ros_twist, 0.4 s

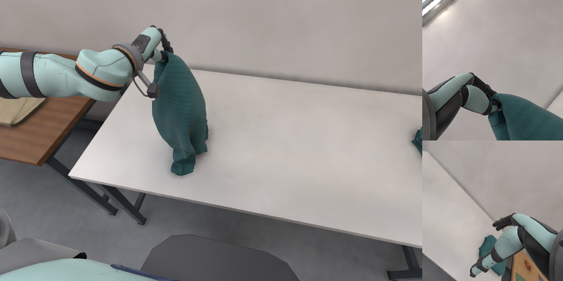R 305 -470 1386, 0 0 -100, 100 0 0, 81, tips 13 -10 103, 18 89 104, 3 90 105. L 517 219 1214, 70 -13 -70, -69 14 -71, 1, tips 12 -28 105, 18 -42 105, 3 -42 107. Base. Head 12 52. Camera 79 16 1484, 58 13 -81, 21 -98 -1

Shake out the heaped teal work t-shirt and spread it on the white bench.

right_twist: {linear: {x: 0.000, y: -0.001, z: 0.000}, angular: {x: 0.00, y: 0.00, z: 0.00}}
right_gripper: {position: 0.081}
right_thumb: {thumb_x: 0.000, thumb_y: 0.000, thumb_z: 0.000}
right_index: {index_x: 0.000, index_y: 0.000, index_z: 0.000}
right_middle: {middle_x: 0.000, middle_y: 0.000, middle_z: 0.000}
left_twist: {linear: {x: 0.018, y: -0.081, z: 0.196}, angular: {x: -0.03, y: -0.08, z: -0.07}}
left_gripper: {position: 0.000}
left_thumb: {thumb_x: 0.000, thumb_y: 0.000, thumb_z: 0.000}
left_index: {index_x: 0.000, index_y: 0.000, index_z: 0.000}
left_middle: {middle_x: 0.000, middle_y: 0.000, middle_z: 0.000}
cmd_vel: {linear: {x: 0.000, y: 0.000}, angular: {z: 0.000}}
head: {pan: 0.00, tilt: 0.00}
